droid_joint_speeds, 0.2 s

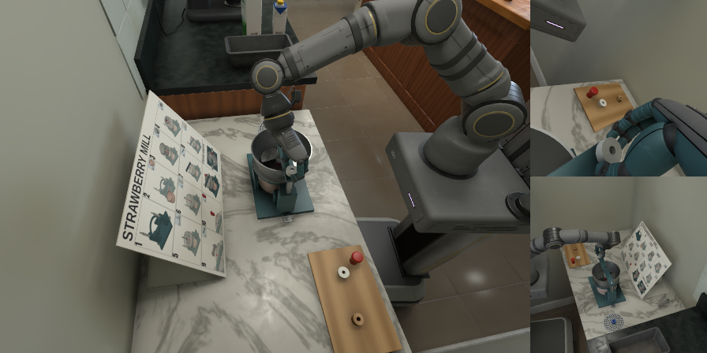R joints 23 49 38 73 6 82 -116, 490 85 194, 0 0 -100, -53 85 0, 23, tips 13 18 104, 20 54 105, 5 53 105. Torso joints 576. Base. Camera 566 455 666, -2 -60 -80, -100 0 3

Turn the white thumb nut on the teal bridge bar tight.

[0.00, 0.00, 0.00, 0.00, 0.01, -0.01, 0.01, 0.94, 0.003, 0.047, -0.009, -0.003, -0.026, -0.004, 0.000, -0.025, -0.006, 0.000, 0.000, 0.000, 0.00]
